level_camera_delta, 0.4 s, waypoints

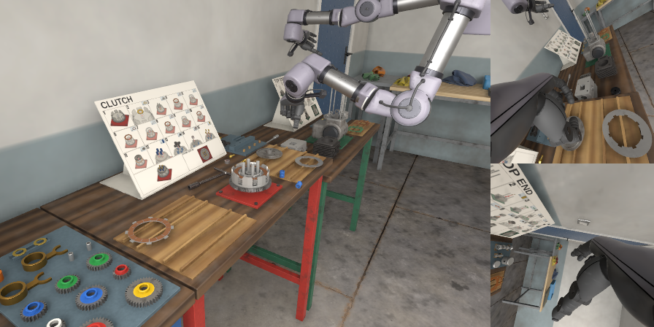R 348 153 1741, 86 45 25, -20 -17 97, 96, tips 15 -12 123, 26 105 124, 5 106 125, -16 106 122, -40 102 103. L 183 356 1148, 1 99 10, -5 10 -99, 14, tips 15 -26 108, 23 -67 110, 5 -43 74, -11 -40 66, -27 -38 59. Base. Camera 492, 1 40 92, 100 -2 0

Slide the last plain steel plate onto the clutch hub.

R499500499500500500500t500500500i500500500 L499500498500500500499t500500500i500500499m500500500r500500500l500500500 B492424501
